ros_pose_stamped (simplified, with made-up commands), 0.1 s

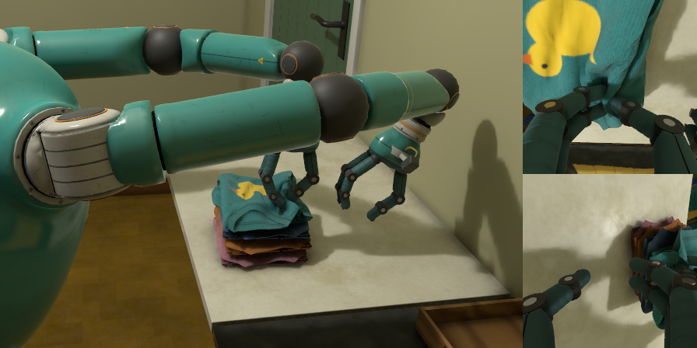R 577 -244 869, -43 17 -88, -79 39 47, 43, tips 0 -31 145, 12 29 147, -12 29 147. L 472 -170 876, -10 -7 -99, 89 -46 -6, 0, tips 0 7 143, 12 -10 145, -12 -9 145. Base. Camera -229 -1021 1418, 55 73 -41, 81 -58 6
right_pose: {position: {x: 0.5771, y: -0.2437, z: 0.8689}, orientation: {x: 0.515, y: -0.823, z: -0.195, w: 0.142}}
right_gripper: {position: 0.0432}
right_thumb: {thumb_x: 0.0000, thumb_y: -0.0308, thumb_z: 0.1454}
right_index: {index_x: 0.0115, index_y: 0.0295, index_z: 0.1468}
right_middle: {middle_x: -0.0115, middle_y: 0.0295, middle_z: 0.1467}
left_pose: {position: {x: 0.4716, y: -0.1695, z: 0.8764}, orientation: {x: 0.853, y: 0.519, z: -0.060, w: 0.004}}
left_gripper: {position: 0.0000}
left_thumb: {thumb_x: 0.0000, thumb_y: 0.0074, thumb_z: 0.1427}
left_index: {index_x: 0.0115, index_y: -0.0102, index_z: 0.1453}
left_middle: {middle_x: -0.0115, middle_y: -0.0092, middle_z: 0.1455}
base: {forward: 0.0000, left: 0.0000, turn_left: 0.000}

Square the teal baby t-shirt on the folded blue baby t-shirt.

right_pose: {position: {x: 0.5770, y: -0.2438, z: 0.8690}, orientation: {x: 0.515, y: -0.823, z: -0.195, w: 0.142}}
right_gripper: {position: 0.0436}
right_thumb: {thumb_x: 0.0000, thumb_y: -0.0312, thumb_z: 0.1455}
right_index: {index_x: 0.0115, index_y: 0.0293, index_z: 0.1468}
right_middle: {middle_x: -0.0115, middle_y: 0.0292, middle_z: 0.1467}
left_pose: {position: {x: 0.4731, y: -0.1720, z: 0.8724}, orientation: {x: 0.852, y: 0.519, z: -0.070, w: -0.011}}
left_thumb: {thumb_x: 0.0000, thumb_y: -0.0124, thumb_z: 0.1315}
left_index: {index_x: 0.0115, index_y: 0.0079, index_z: 0.1363}
left_middle: {middle_x: -0.0115, middle_y: 0.0086, middle_z: 0.1372}
base: {forward: -0.0001, left: 0.0000, turn_left: 0.000}
